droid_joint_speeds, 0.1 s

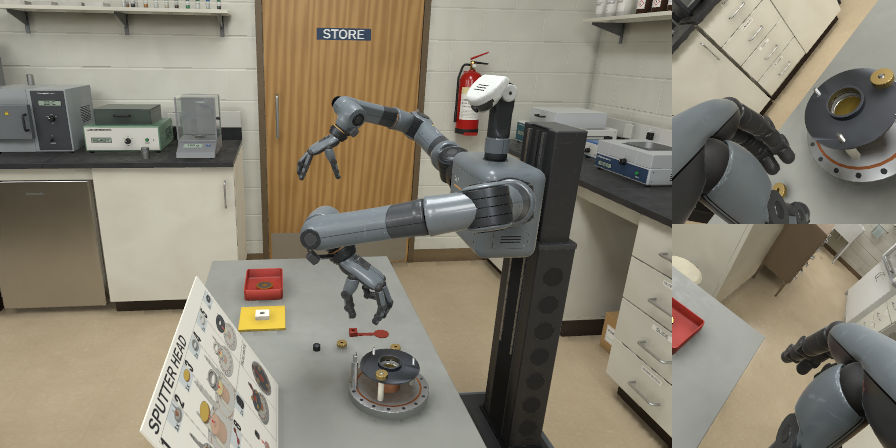R joints 72 101 -50 111 -88 71 -147, 521 -273 291, 1 -1 -100, 100 0 1, 96, tips 17 -13 122, 29 106 123, 6 107 125, -18 107 121. L joints 88 79 -97 85 -74 111 -1, 464 355 126, 1 -1 -100, 93 -36 2, 37, tips 17 -20 123, 26 -74 124, 6 -74 125, -13 -40 67. Torso joints 557. Base. Camera 636 1342 681, -10 -94 -33, -99 10 2

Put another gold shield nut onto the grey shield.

[-0.01, 0.00, -0.01, 0.01, -0.01, -0.01, 0.01, 0.00, 0.000, 0.000, 0.000, 0.000, 0.000, 0.000, 0.000, 0.000, 0.000, 0.000, 0.000, 0.000, -0.34, -0.10, 0.00, -0.29, 0.90, -0.48, 1.49, 0.61, 0.000, 0.000, 0.000, 0.000, 0.000, 0.000, 0.000, 0.000, 0.000, 0.000, 0.000, 0.000, 0.006, 0.000, 0.000, 0.00]
